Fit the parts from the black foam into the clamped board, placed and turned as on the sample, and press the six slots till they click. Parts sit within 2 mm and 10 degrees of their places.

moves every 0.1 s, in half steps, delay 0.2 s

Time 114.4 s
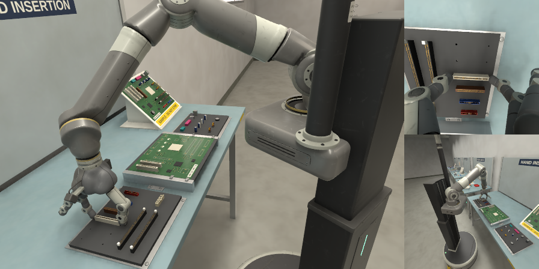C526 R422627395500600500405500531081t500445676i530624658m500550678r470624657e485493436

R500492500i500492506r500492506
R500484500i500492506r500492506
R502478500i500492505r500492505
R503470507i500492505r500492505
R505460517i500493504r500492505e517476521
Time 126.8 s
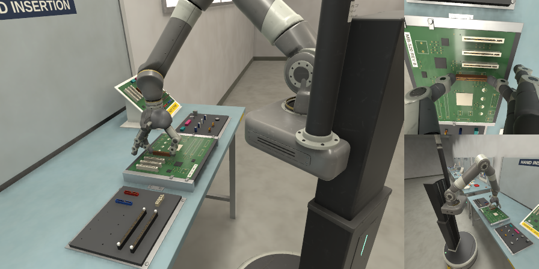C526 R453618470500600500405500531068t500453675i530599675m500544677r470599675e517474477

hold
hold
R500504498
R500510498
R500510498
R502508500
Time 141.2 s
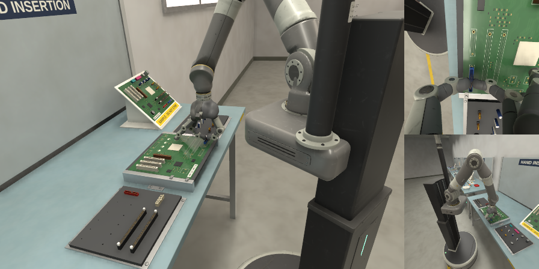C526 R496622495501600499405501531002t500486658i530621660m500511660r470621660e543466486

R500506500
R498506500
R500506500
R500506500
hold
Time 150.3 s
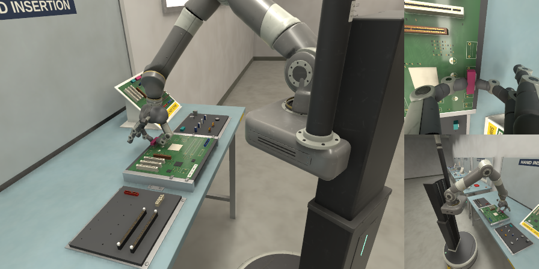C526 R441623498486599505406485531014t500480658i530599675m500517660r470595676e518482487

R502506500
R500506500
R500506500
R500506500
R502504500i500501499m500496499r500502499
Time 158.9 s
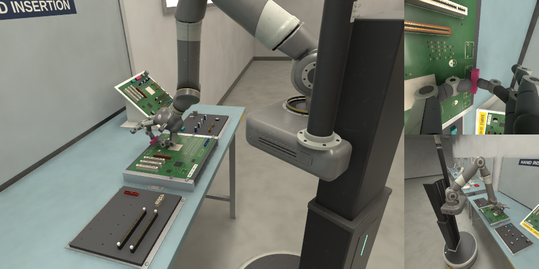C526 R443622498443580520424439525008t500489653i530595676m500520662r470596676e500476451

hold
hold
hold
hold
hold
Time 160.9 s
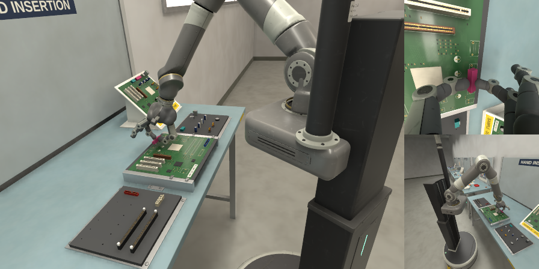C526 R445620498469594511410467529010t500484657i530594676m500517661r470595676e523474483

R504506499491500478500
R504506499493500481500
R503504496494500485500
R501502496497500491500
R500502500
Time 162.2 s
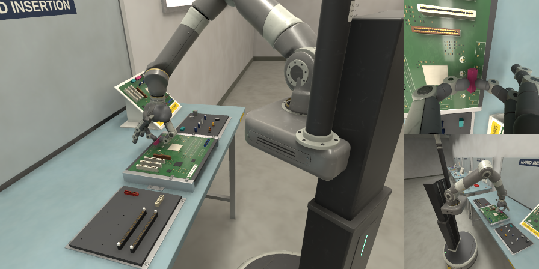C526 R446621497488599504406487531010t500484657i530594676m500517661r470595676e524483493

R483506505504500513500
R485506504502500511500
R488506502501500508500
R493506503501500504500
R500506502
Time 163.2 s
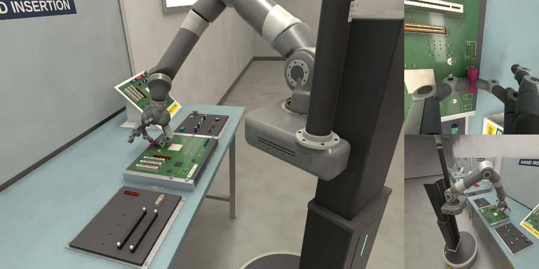C526 R441624499478597507408477530010t500484657i530594676m500517661r470595676e523484492

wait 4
Rt500502499m500498499
Rt500501500m500499500
Rt500498500m500502500
Rt500497500m500503500
Rt500495500m500505500
Rt500490500i500511494m500508499r500511494
Ri500520489r500520489
hold
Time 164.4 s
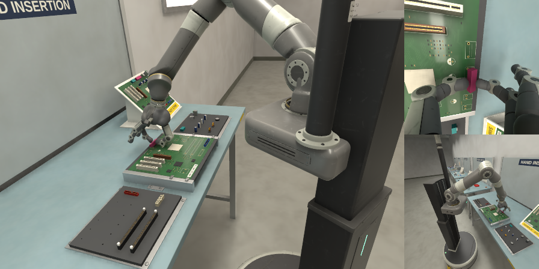C526 R441624499478597507408477530015t500481657i530594676m500519661r470595676e523484492

Ri500515491r500515491
Rt500498501i500512491r500512491
Ri500510492r500509493
Rr500505495
Rr500504496
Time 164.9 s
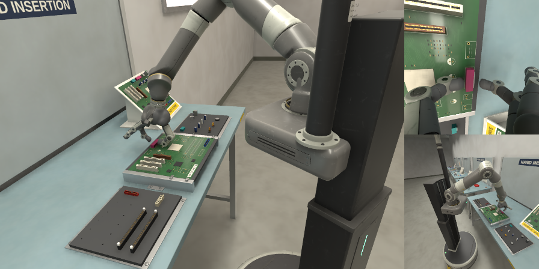C526 R441624499478597507408477530029t500473657i530616664m500526660r470617664e523484492

hold
Ri500501499r500505496
hold
hold
R502490502t500501499m500498499r500501499
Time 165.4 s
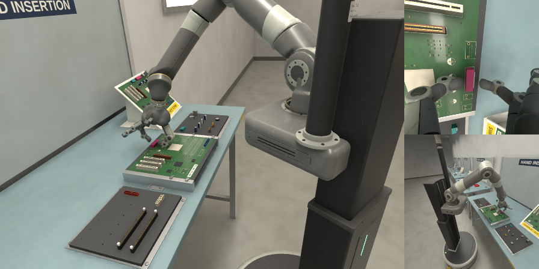C526 R441624499478597507408477530031t500472658i530624658m500526660r470621660e523484492

R503482507t500503499i500496504m500495498r500497503
R514484525499500496500t500501500i500501500m500499500r500499500
R529490549497500491500t500503499i500497503m500497499r500497502
R541496573498500489500t500501500i500501498m500500501r500502498e542520539
R550500589496500489500i500500499m500498500r500501499e546526544
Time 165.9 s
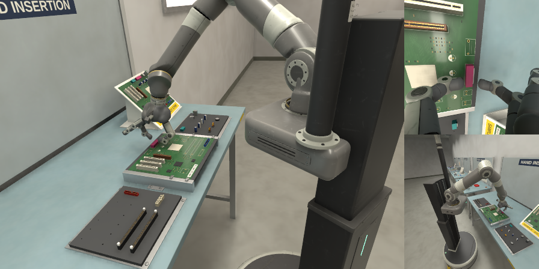C526 R442621501479598506407478530026t500473657i530623658m500523659r470623658e525483493

R555502600494500487500i500503497m500501501r500502498e540528541
R554504602496500485500i500503497e532532538
R555510600496500485500i500503497e525534532
R553514596496500487500i500503497e516536527
R544518578498500489500i500503497e509534522
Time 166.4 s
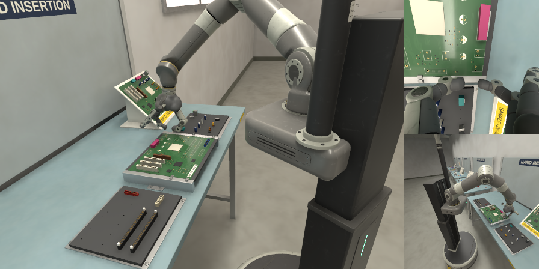C526 R456621526491600503405490531025t500474658i530620661m500523660r470624657e536490504

R533520558499500492500i500503497
R517522531501500494500
R506524511i500503497
R500516500
hold
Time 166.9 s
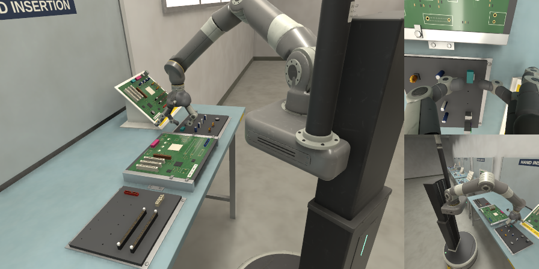C526 R467626544500600500405500531026t500474658i530617664m500523660r470624657e539499510

R500498500500500500500i500506495
R500498500i500506495
hold
Ri500505496
Ri500505496
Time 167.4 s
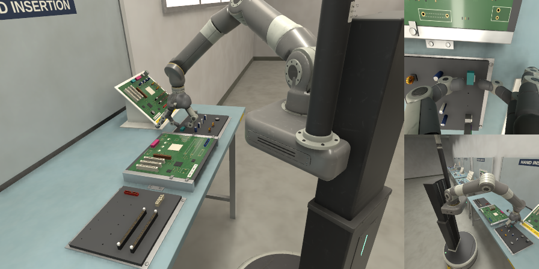C526 R467628545500600500405500531026t500474658i530617663m500523660r470624657e538500510

Ri500505496
Ri500504496
hold
R500502500i500503497
R500506500i500505496
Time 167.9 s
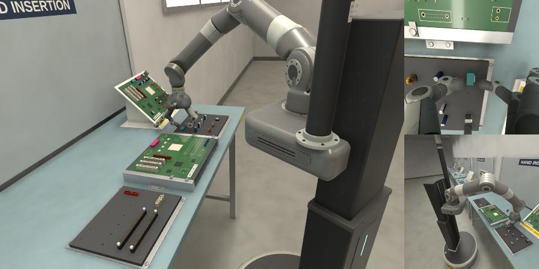C526 R467628545500600500405500531026t500474658i530623659m500523660r470624657e538500510

R500512500
R500514500i500503497
R500514500
R500510500
R500506500
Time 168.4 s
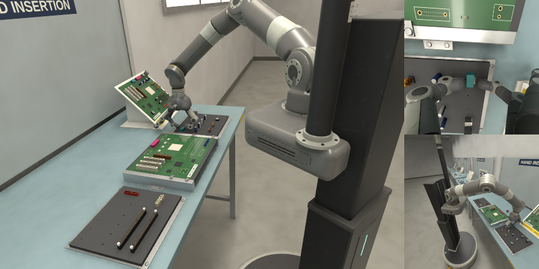C526 R467631544500600500405500531026t500474658i530625657m500523660r470624657e537501511

hold
hold
hold
Rt500505500m500495500
hold
Rm500495500
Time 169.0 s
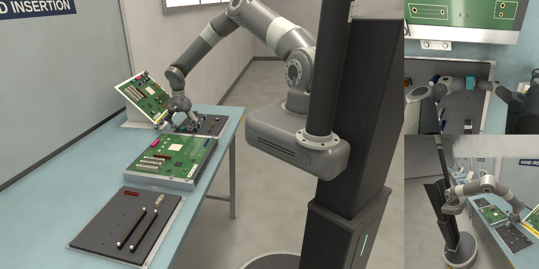C526 R467632545500600500405500531026t500474658i530625657m500523660r470624657e537502511

Rt500503500m500495500
Rt500498500m500495500
Rt500499500i500499501m500498499r500499501
R500502500t500502498i500493506m500496497r500497503
Rr500493506
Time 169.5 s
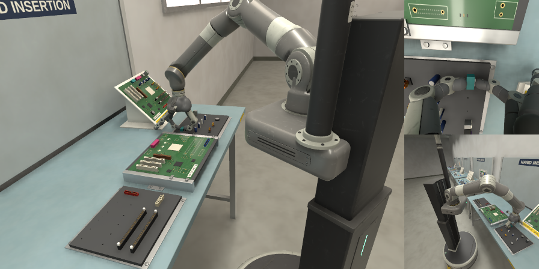C526 R467632545500600500405500531016t500478658i530625657m500517661r470624657e537502511

R500498500t500505498i500493506m500495498r500492506
R500490500i500492506r500492506
R500484500i500492506r500492506
R500478500i500492506r500492505
R497470493i500492505r500492505
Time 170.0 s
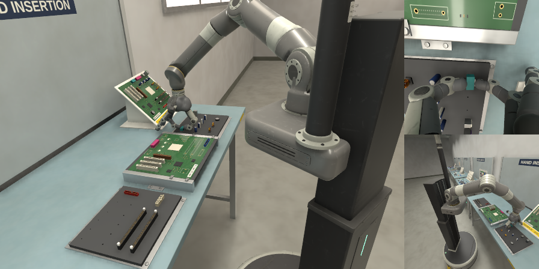C526 R467631545500600500405500531014t500479657i530615665m500517660r470615664e537502511

R491460480t500503499i500492505r500492505
R477456456i500493504r500493504
R461458425i500493504m500494497r500493504e484464475
R451464403i500494503r500493504e475466470
R448472396
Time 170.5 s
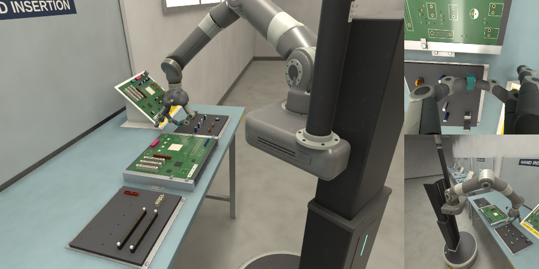C526 R463621537500600500405500531014t500479657i530604672m500517660r470604671e537495507

R445482392i500496502r500494503
R445490390
R445496390i500496501
R445502392e451500468
R450512399e452510472
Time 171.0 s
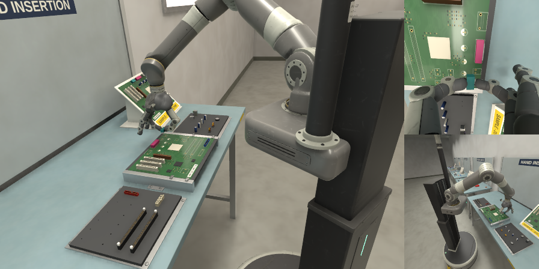C526 R450616511500600500405500531014t500479657i530598675m500517660r470596675e527487497

R456522412e452514472
R468526436e461516479
R483526465e475518492
R496520489
R500508500
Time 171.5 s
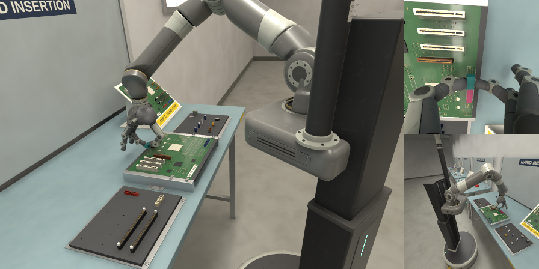C526 R437621484500600500405500531014t500479657i530595676m500517660r470595676e514489489

hold
hold
hold
hold
R500500500
hold
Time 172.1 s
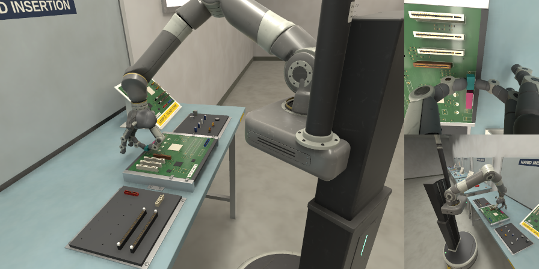C526 R436622484500600500405500531014t500479657i530595676m500517660r470595676e512490489

hold
R500502502501500506500
R500502500502500512500
R502504498
R502506500
R500508500
R498506500
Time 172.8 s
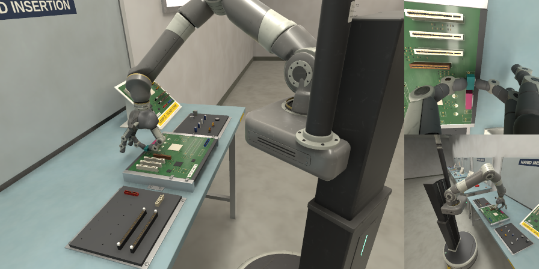C526 R436623484494600501405494531014t500479657i530595676m500517660r470595676e514489489

R500504500
R500506500
R500506500
R500504500
hold
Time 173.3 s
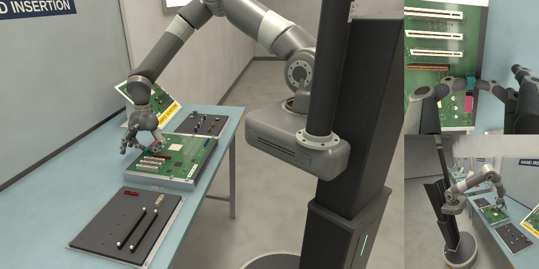C526 R436625484495600501405495531014t500479657i530595676m500517660r470595676e513490489

hold
R500500500t500502500m500496498
Rt500501500m500498499
Rt500499500m500501500
Rt500498500m500502500
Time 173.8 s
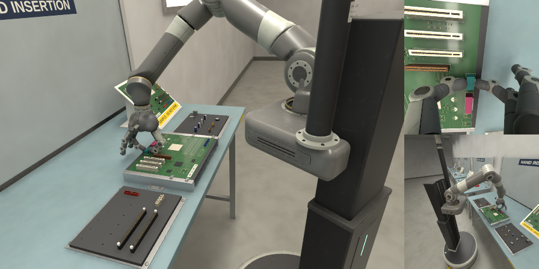C526 R436626484495600501405495531014t500479657i530595676m500517660r470595676e513490489

Rt500496500m500504500
Rt500496500m500504500
Ri500502499m500504500r500502499
Rt500499500i500514493r500514493
Ri500517491r500520489
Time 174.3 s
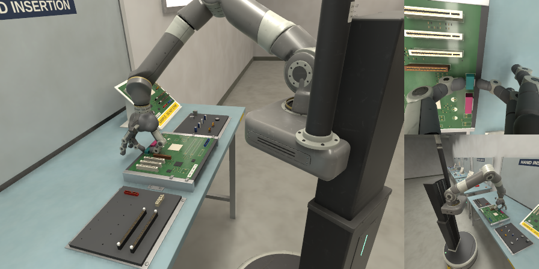C526 R436626484495600501405495531022t500475658i530595676m500521660r470595676e513490489

Ri500520488
Ri500515490r500515489
R500492500i500512491r500511491
R501484496i500508493r500509493
R501480484500488500500
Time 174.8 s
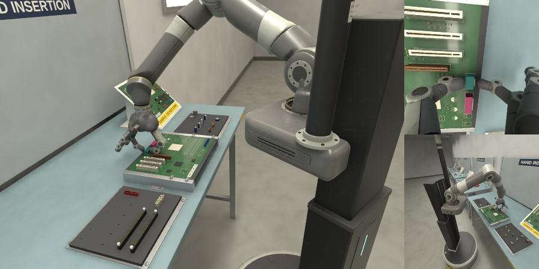C526 R436625484495600501405495531025t500475657i530618663m500523660r470618663e513490489

R499482469500474500500
R496486447500458498500i500502499
R494488424500442498500
R493492406500428498500e480504485
R493496394501418496500e473510481
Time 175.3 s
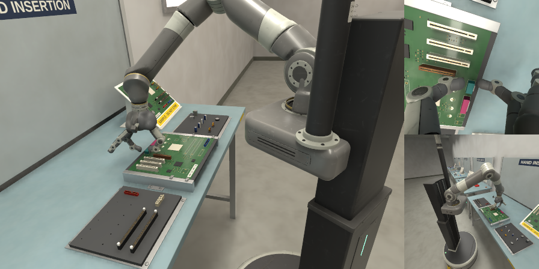C526 R435621474495600500400495506025t500475658i530625656m500523660r470625657e513488487

R494502390503416496500e464512472
R492506387503416496500
R491510391502416498500
R492512397502420498500
R494518412500434498500
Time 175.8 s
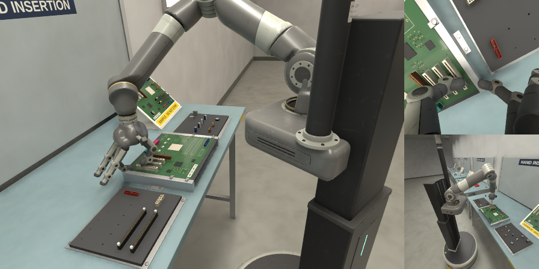C526 R434621444499600499426498433025t500475658i530625657m500523660r470624657e505490480

R495522432500448498500
R498524459500468500500
R501522482500486502500e486520496
R501514494500494500500
hold
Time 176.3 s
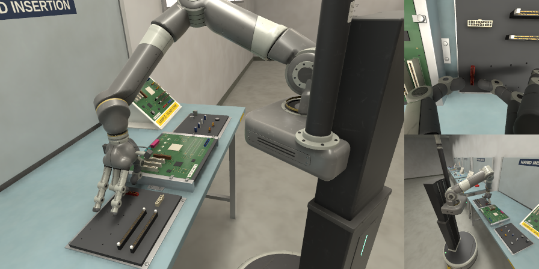C526 R432626426500600500467500406025t500475658i530625657m500523660r470624657e495495471

hold
hold
hold
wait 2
R500500500t500505500m500495500
R498502502500502502500
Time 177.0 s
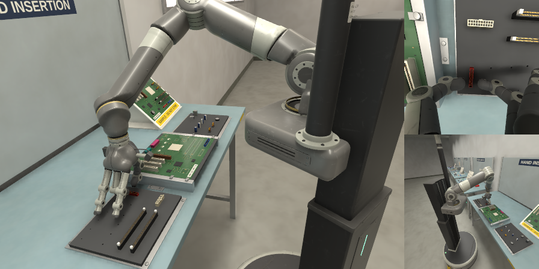C526 R432628425500600500469500405025t500475658i530625657m500523660r470624657e494497471

R498506502
R500508500500500500500t500501500m500498499
R500510500t500502499i500497503m500496498r500497503
R500512500t500499500i500499500m500499500r500500499
R502510500t500501499i500499501m500497499r500499501
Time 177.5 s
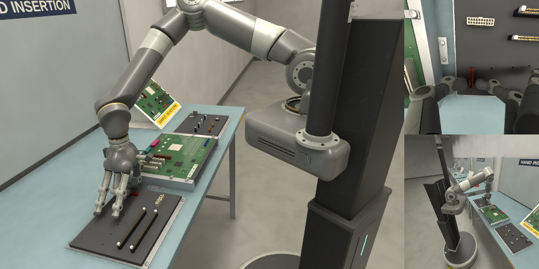C526 R432629425500600500468500405015t500479658i530625657m500518660r470624657e494498471

R502506498t500501501i500502498m500501501r500502498
R500502498
R500500500
Ri500502498r500503498
hold
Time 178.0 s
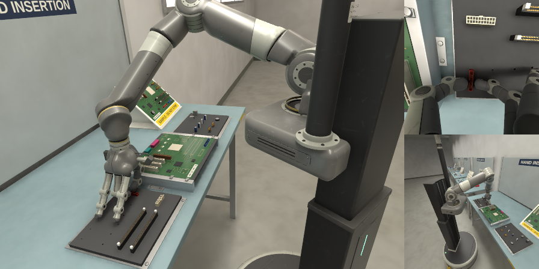C526 R432631425500600500468500405013t500480658i530623659m500517660r470622659e493499471

Rt500504500i500503497m500496500r500502498
Rt500505500m500495500r500501499
Rt500505500
Rt500504500m500495500
Rt500504500i500503497m500495500
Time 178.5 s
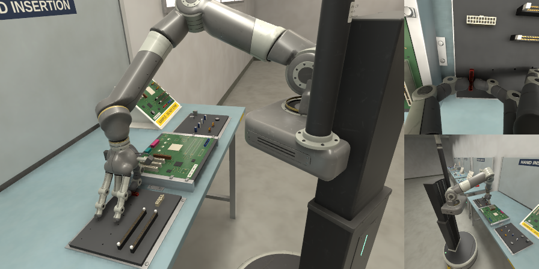C526 R432631425500600500468500405008t500483658i530622660m500514660r470625657e493499471

Rt500504500m500495500
Rt500500499m500498499r500499501
Rt500502497i500501499m500495496r500495504
Ri500498501r500493506
Rt500504498i500497503m500494497r500493506
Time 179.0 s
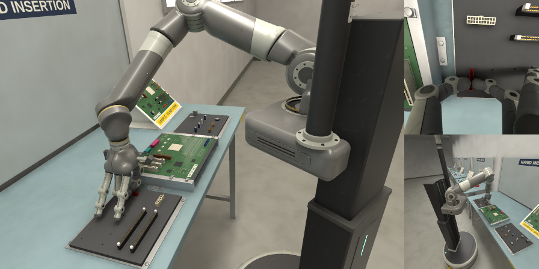C526 R432631425500600500469500405002t500486659i530621661m500511661r470624657e493499471

Rt500505498i500496503m500493497r500492506
Ri500497502r500492506
Rt500506497i500495503m500492496r500492506
Ri500502498r500505496
Ri500505496r500505496
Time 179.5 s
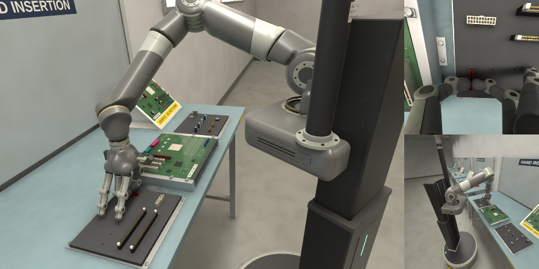C526 R432631425500600500468500405002t500486658i530614666m500511660r470613666e493499471

hold
Ri500505496r500505496
Ri500505496r500505496
Ri500505496r500505496
Ri500505496r500505496
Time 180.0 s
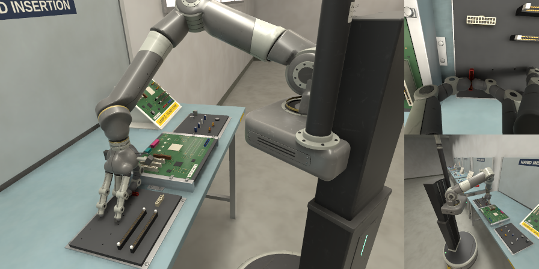C526 R432631425500600500468500405002t500486658i530619662m500511660r470619662e493499471

hold
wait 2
R500496500
R500488500
R500480500
R502474502
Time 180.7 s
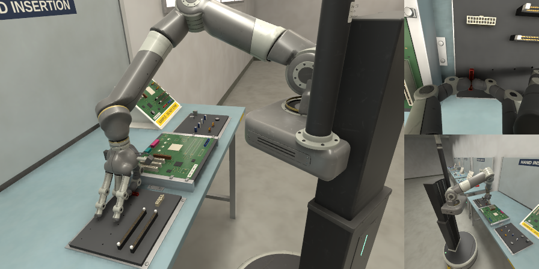C526 R432631425500600500468500405002t500486658i530624657m500511660r470625657e493499471

R511468510500508500500
R523462520500518500500
R542460539500534500500
R564462555500548500500e559448534
R580468570500560500500
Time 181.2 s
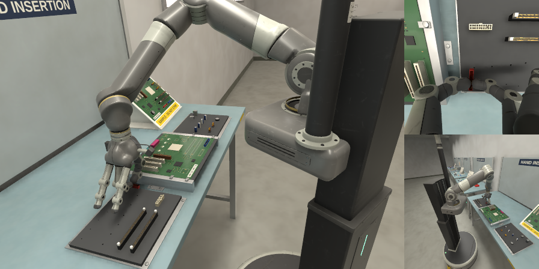C526 R434623428500600500462500407002t500486658i530624657m500511660r470625657e498492472

R589476579498568498500
R592484582498570498500
R594490582500572498500
R596494584500572498500
R594498582500572500500e577462512
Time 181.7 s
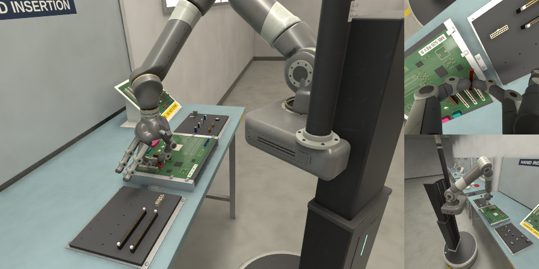C526 R454615445499600500421499438002t500486658i530624657m500511660r470625657e518476481

R590504579498570500500
R585512577498566498500
R573518564500556498500
R555522549500544498500
R534524530500526498500
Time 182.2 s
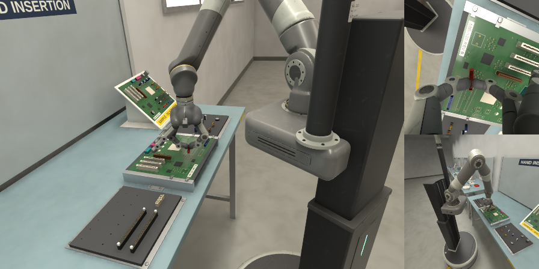C526 R482616470499600499400499509002t500486658i530624657m500511660r470625657e538466483

R516524515500512500500
R506514503
hold
hold
hold
